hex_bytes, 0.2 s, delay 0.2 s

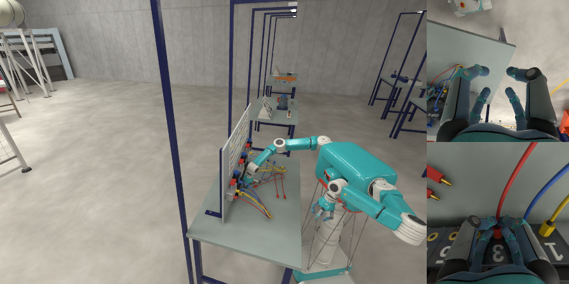R 237 1158 1326, -22 97 8, -91 -17 -39, 12, tips 0 -10 122, 7 0 122, 0 15 122, -18 0 122. L 555 911 802, -20 98 2, 65 15 -75, 44, tips 0 28 123, 29 0 123, 0 -29 123, -29 0 123. Base. Camera 1230, -1 48 88, 100 2 0

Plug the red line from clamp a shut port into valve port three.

7F3801801800800800C4C8006CE8829998008D18009628C06A68008C0800800800800800800A6E800800800800800800800800800800800800800800800
